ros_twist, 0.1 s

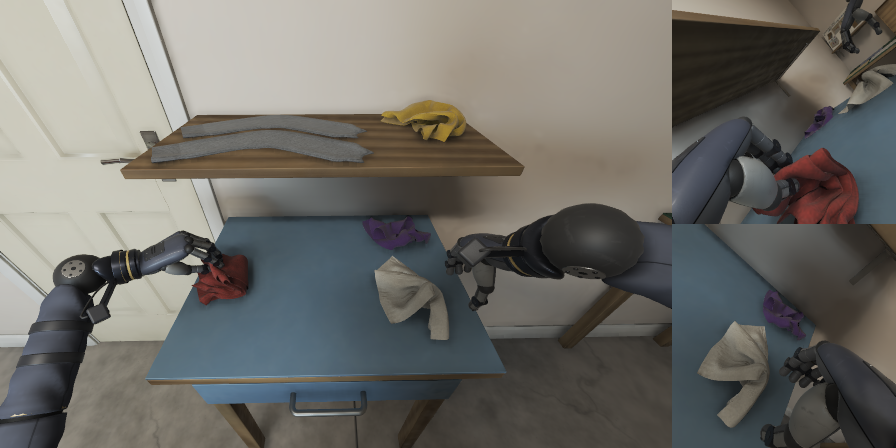R 430 -225 942, 0 0 -100, 100 9 0, 61, tips 15 9 125, 21 85 126, 4 85 125, -12 85 122, -28 87 109. L 542 270 877, 37 -59 -72, -30 65 -69, 3, tips 15 -34 125, 22 -52 126, 4 -51 127, -13 -47 121, -28 -49 110. Base. Head 0 38. Camera 137 0 1308, 79 0 -62, 0 -100 0

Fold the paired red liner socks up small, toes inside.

right_twist: {linear: {x: 0.000, y: 0.000, z: 0.000}, angular: {x: 0.00, y: 0.00, z: 0.00}}
right_gripper: {position: 0.061}
right_thumb: {thumb_x: 0.000, thumb_y: 0.000, thumb_z: 0.000}
right_index: {index_x: 0.000, index_y: 0.000, index_z: 0.000}
right_middle: {middle_x: 0.000, middle_y: 0.000, middle_z: 0.000}
right_ring: {ring_x: 0.000, ring_y: 0.000, ring_z: 0.000}
right_little: {little_x: 0.000, little_y: 0.000, little_z: 0.000}
left_twist: {linear: {x: -0.020, y: 0.040, z: 0.000}, angular: {x: 0.00, y: 0.00, z: 0.00}}
left_gripper: {position: 0.000}
left_thumb: {thumb_x: 0.000, thumb_y: 0.000, thumb_z: 0.000}
left_index: {index_x: 0.000, index_y: 0.000, index_z: 0.000}
left_middle: {middle_x: 0.000, middle_y: 0.000, middle_z: 0.000}
left_ring: {ring_x: 0.000, ring_y: 0.000, ring_z: 0.000}
left_little: {little_x: 0.000, little_y: 0.000, little_z: 0.000}
cmd_vel: {linear: {x: 0.000, y: 0.000}, angular: {z: 0.00}}
head: {pan: 0.00, tilt: 0.00}
